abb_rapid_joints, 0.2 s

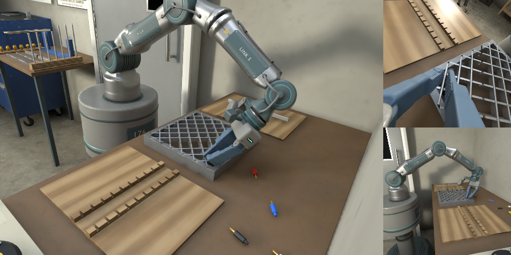R joints -2 53 72 -27 87 -38, 599 -91 865, -45 -47 -76, -75 66 4, 10. Torso joints 96. Base. Camera 954 -576 1273, -59 66 -47, 72 69 6
MoveAbsJ [-2.2,53.0,71.5,-27.0,87.3,-38.4], vmax, fine, tool0;
g_MoveTo 9.5;
Set_torso [95.8];
Set_base [0.0,0.0,0.0];

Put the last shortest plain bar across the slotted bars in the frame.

MoveAbsJ [-2.1,53.2,71.3,-26.9,87.4,-38.7], vmax, fine, tool0;
g_MoveTo 17.1;
Set_base [0.2,-0.1,0.0];
